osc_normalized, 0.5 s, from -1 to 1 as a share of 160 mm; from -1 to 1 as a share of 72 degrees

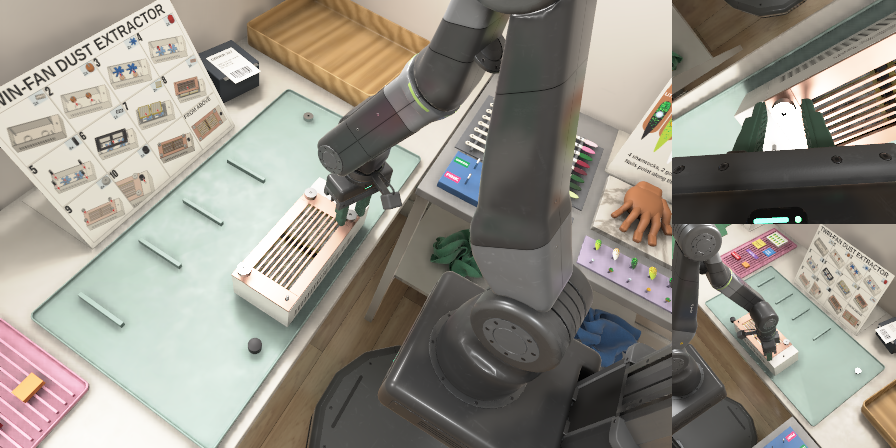R 373 -118 94, 0 0 -100, 42 91 0, 35. Base. Camera 205 380 790, 21 -54 -82, -85 -51 12

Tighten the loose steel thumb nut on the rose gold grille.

[-0.004, -0.002, -0.003, 0.000, 0.000, 0.000, 0.84, 0.000, 0.000, 0.000]
